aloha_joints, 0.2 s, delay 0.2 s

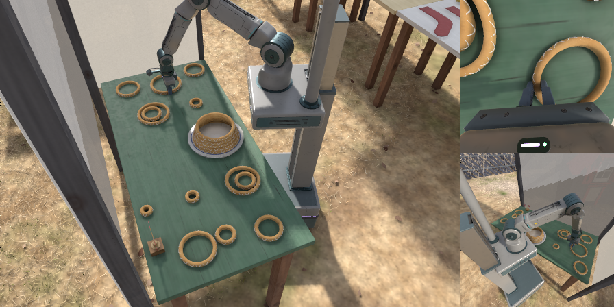R joints 30 60 15 95 -42 26 -4, 571 -199 14, 5 -11 -99, 33 -94 12, 16. Torso joints 583. Base. Camera 293 1309 1207, -2 -66 -75, -100 3 0
[0.524, 1.052, 0.255, 1.665, -0.734, 0.458, -0.076, 0.15, 0.583, 0.000, 0.000, 0.000]

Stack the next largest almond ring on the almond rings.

[0.529, 1.039, 0.261, 1.672, -0.730, 0.466, -0.082, 0.12, 0.583, 0.000, 0.000, 0.000]
